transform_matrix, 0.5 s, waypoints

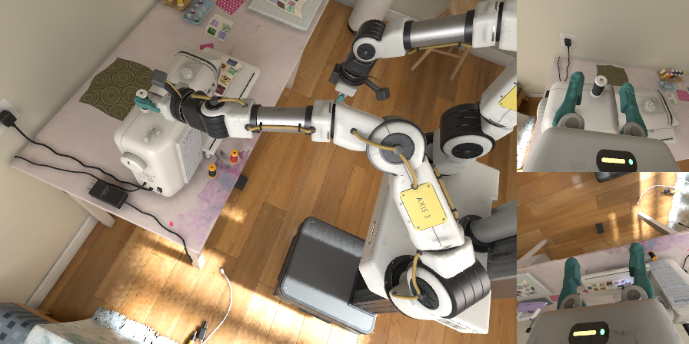R 356 -191 315, 0 0 -100, 0 100 0, 72. L 743 51 378, 92 -17 -35, -18 -98 1, 52. Camera 413 401 950, 7 -44 -90, -91 -39 12
right matrix: -1.000 0.000 -0.002 0.356 0.000 1.000 0.001 -0.191 0.002 0.001 -1.000 0.315; gripper: 0.072
left matrix: 0.342 -0.177 0.923 0.743 -0.054 -0.984 -0.169 0.051 0.938 0.008 -0.346 0.378; gripper: 0.052

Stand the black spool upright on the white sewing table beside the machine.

right matrix: -1.000 0.000 -0.001 0.355 0.000 1.000 0.001 -0.190 0.001 0.001 -1.000 0.316
left matrix: 0.334 -0.180 0.925 0.751 -0.060 -0.984 -0.169 0.050 0.941 0.001 -0.340 0.368
